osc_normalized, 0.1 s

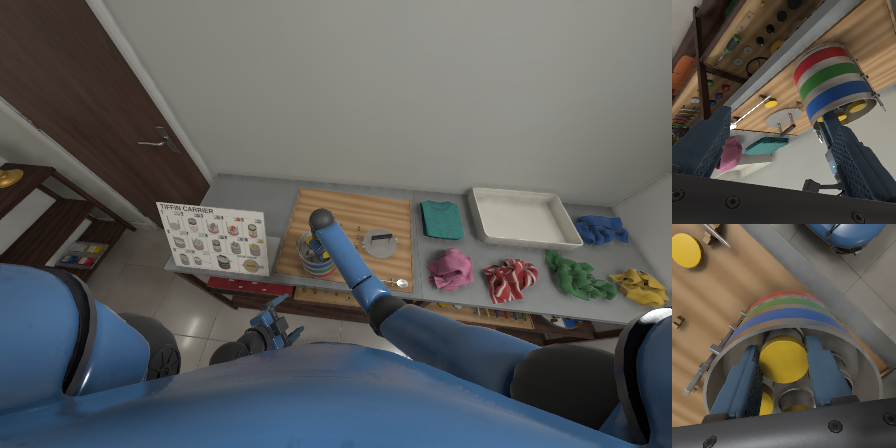R 473 71 154, -1 -1 -100, -73 68 0, 41. L 232 147 240, 59 -32 -74, 76 52 38, 94. Base. Camera 97 4 940, 55 4 -84, 7 -100 0

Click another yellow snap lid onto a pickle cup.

[-0.001, 0.006, 0.031, 0.002, -0.015, 0.000, -0.20, 0.000, 0.000, 0.000, 0.000, 0.000, 0.000, -1.00, 0.000, 0.000, 0.000]
